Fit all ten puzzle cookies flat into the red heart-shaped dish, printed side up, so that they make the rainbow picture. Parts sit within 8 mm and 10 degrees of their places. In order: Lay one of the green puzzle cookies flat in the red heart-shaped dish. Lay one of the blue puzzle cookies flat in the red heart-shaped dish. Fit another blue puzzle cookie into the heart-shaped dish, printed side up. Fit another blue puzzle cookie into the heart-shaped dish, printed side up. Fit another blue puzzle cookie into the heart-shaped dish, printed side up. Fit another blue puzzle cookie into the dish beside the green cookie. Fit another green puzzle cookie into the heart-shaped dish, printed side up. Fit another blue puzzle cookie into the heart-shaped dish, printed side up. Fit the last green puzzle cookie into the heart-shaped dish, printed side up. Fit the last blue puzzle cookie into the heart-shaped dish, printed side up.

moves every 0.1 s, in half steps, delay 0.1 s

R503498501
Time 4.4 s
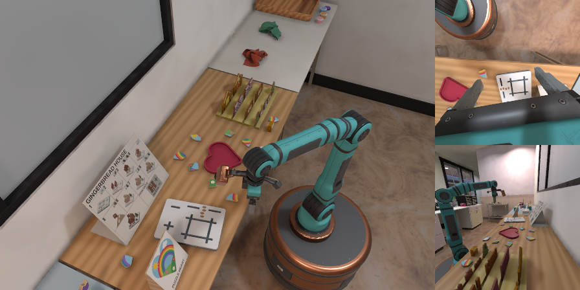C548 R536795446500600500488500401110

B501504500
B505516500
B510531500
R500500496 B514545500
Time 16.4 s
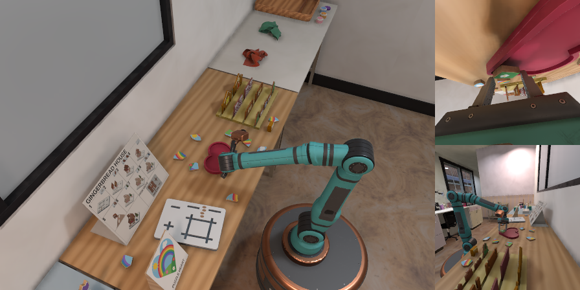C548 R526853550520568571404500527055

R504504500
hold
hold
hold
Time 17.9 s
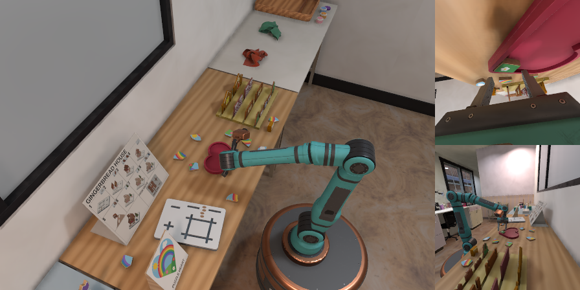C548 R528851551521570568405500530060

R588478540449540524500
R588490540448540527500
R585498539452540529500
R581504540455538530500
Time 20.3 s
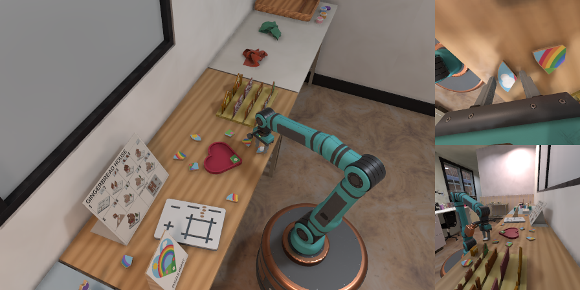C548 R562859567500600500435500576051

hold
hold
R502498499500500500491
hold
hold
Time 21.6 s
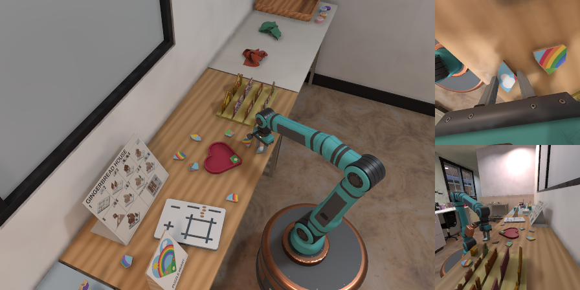C548 R562859567500600500435500576040

hold
R496482498500494500500
R490466495500484500500
R477454489500464500500
R463450483501442502500
R450454479501422502500
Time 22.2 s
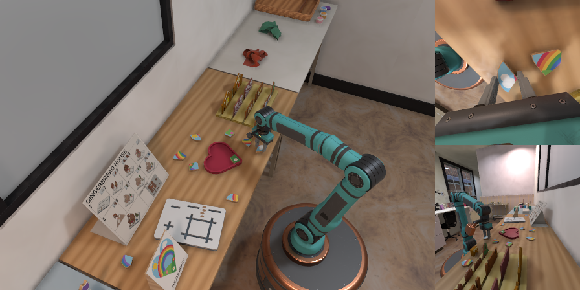C548 R560855567500600500429500571040

R440460478500408500500
R435468479500402500500
R435474482498400501500
R436480483498400501500
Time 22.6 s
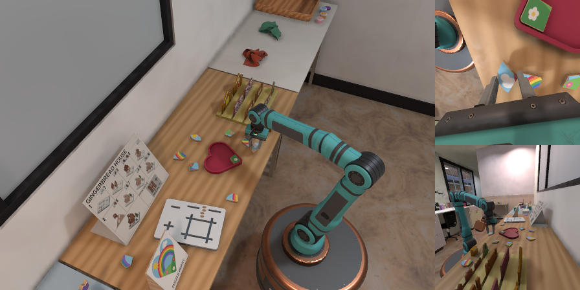C548 R551849564500600500404500530040

R437484485498400501500
R435488490501400502500
R436490492499402503500
R436492495499402503500
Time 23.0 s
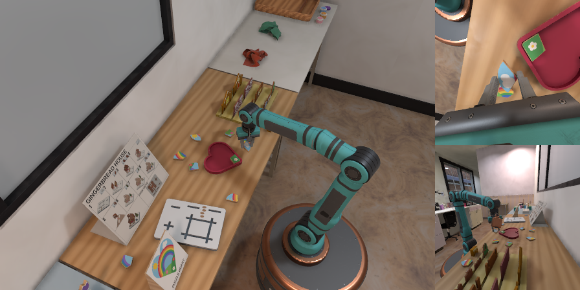C548 R540846561501600500404501472040

R435494498498400501500
R436494502501400502500
R435498505501400502500
R436498507501400502500
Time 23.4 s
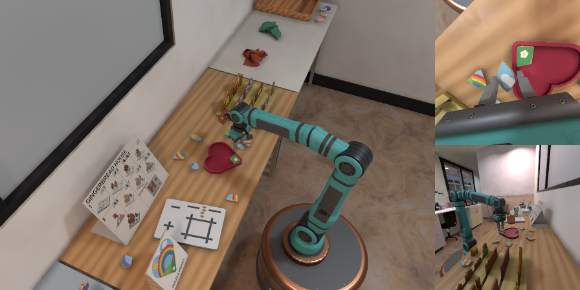C548 R529845561500600500435500424040

R435502509500400500500
R437502513498400501500
R437506515498400501500
R436508518498400501500
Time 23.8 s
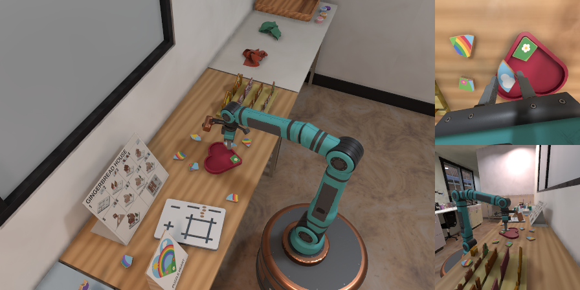C548 R518845563500600500486500401040

R435512521500402500500
R439516523501408502500
R446518524501416502500
R459522518501434502500
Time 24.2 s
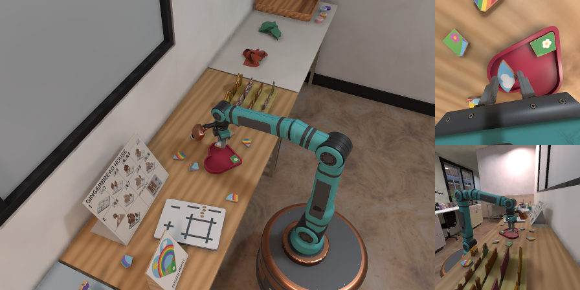C548 R507848566500600500542500409040

R472522512500454500500
R485518507500476500500
R494508501
hold
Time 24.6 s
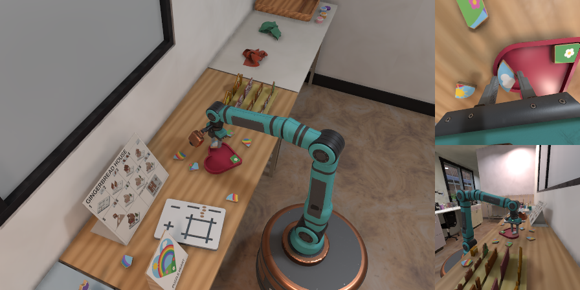C548 R501852569500600500568500427040

hold
R503498498500500500500
hold
R502500499
R501502497
R501506497
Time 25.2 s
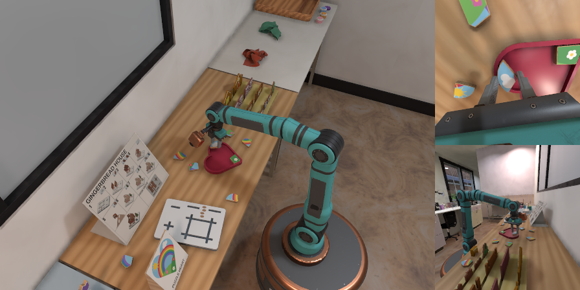C548 R501852569500600500569500427040

R501508497
R502510499
R502510499
R502508499
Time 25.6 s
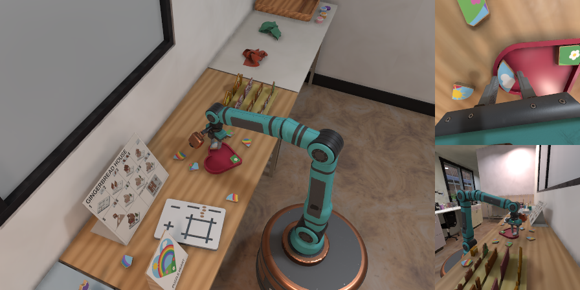C548 R501854569500600500569500427040

R502508499500498500500
R500506500
hold
hold
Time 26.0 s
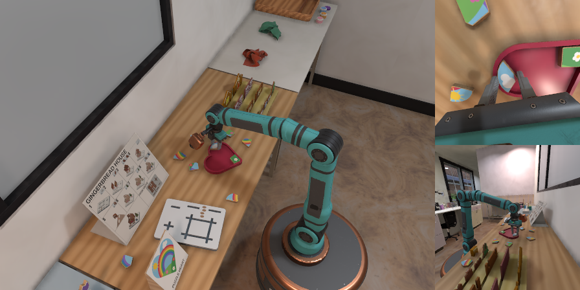C548 R501856570500600500569500428040

hold
hold
R501498497500500500505
hold
hold
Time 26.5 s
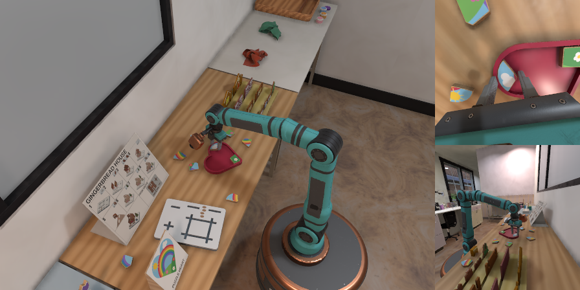C548 R501856570500600500569500428045

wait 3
R500484496499500503518
R491470494496500505500
R464454484488498515500
R430448475475498525500
